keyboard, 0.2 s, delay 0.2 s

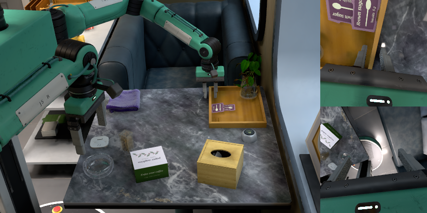R -212 592 839, 0 100 0, -31 0 -95, 110. L 137 903 1511, 0 100 0, -100 0 10, 30. Camera 1683, -4 53 85, 100 8 0

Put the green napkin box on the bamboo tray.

L> a22 r9 s36 i1 e6 l2
